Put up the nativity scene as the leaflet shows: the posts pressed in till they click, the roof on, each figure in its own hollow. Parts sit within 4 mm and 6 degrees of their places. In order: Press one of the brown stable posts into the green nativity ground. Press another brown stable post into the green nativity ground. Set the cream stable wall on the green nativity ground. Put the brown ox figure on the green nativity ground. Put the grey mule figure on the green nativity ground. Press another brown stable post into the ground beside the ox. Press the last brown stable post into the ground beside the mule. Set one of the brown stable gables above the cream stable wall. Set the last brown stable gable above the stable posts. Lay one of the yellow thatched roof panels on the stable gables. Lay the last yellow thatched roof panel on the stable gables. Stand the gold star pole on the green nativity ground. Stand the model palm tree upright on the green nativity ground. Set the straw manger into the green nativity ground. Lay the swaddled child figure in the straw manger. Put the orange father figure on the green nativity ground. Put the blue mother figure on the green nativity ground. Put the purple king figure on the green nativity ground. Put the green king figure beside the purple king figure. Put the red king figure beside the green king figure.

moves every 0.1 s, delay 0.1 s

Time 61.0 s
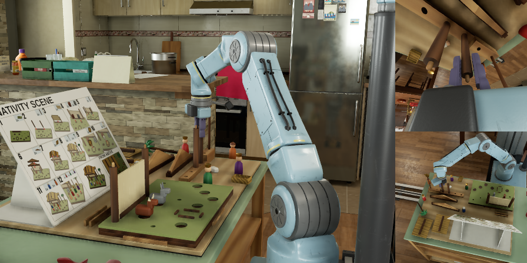C512 R503585612501600500454500589016e534515539

R500499500
R500495500
R500489500
R501475500
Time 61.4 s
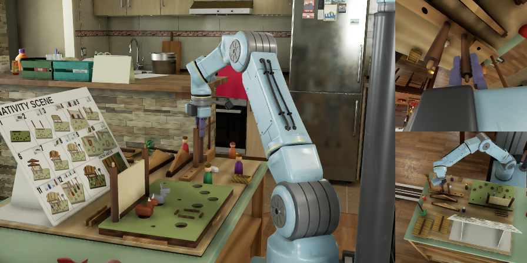C512 R503584612501600500454500589016e534515539

R504462498
R511455491
R518455482
R520466469
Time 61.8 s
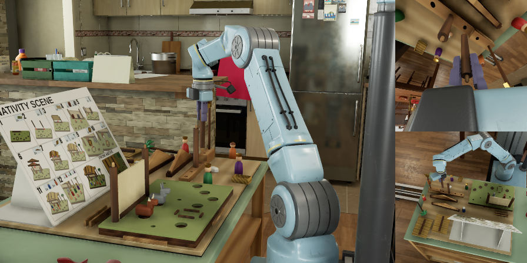C512 R505569610501600500453500589016e535511534

R517480457499500500500
R510490449
R503496446
R496499445
